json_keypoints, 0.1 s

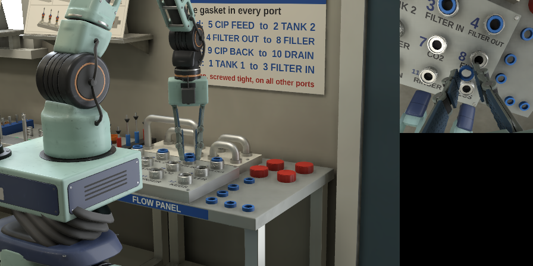R 416 1 96, 0 0 -100, 58 -81 0, 26. Base. Camera -889 -911 527, 81 54 -24, 55 -83 -2
{"arm": {"points": [416.3, 0.9, 215.7, 402.4, 19.4, 95.7, 429.1, -18.1, 95.7]}, "base": [0.0, 0.0, 0.000]}

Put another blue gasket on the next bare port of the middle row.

{"arm": {"points": [424.5, 52.8, 221.4, 418.3, 61.1, 101.4, 429.8, 44.7, 101.3]}}
